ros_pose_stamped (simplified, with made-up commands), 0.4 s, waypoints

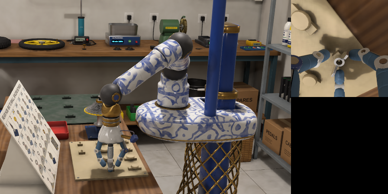R 400 419 25, -1 0 -100, 94 34 -1, 37, tips 0 -27 146, 23 13 147, -23 13 146. Base. Camera 624 1814 689, -23 -93 -28, -97 22 4
pose: {position: {x: 0.4001, y: 0.4191, z: 0.0247}, orientation: {x: -0.574, y: -0.819, z: 0.002, w: 0.005}}
gripper: {position: 0.0375}
thumb: {thumb_x: 0.0000, thumb_y: -0.0268, thumb_z: 0.1462}
index: {index_x: 0.0229, index_y: 0.0132, index_z: 0.1467}
middle: {middle_x: -0.0234, middle_y: 0.0135, middle_z: 0.1465}
base: {forward: 0.0000, left: 0.0000, turn_left: 0.000}

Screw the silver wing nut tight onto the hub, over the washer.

pose: {position: {x: 0.4003, y: 0.4193, z: 0.0238}, orientation: {x: -0.568, y: -0.823, z: 0.002, w: 0.005}}
gripper: {position: 0.0307}
thumb: {thumb_x: 0.0000, thumb_y: -0.0218, thumb_z: 0.1462}
index: {index_x: 0.0180, index_y: 0.0102, index_z: 0.1467}
middle: {middle_x: -0.0184, middle_y: 0.0105, middle_z: 0.1465}
base: {forward: 0.0000, left: 0.0005, turn_left: 0.000}
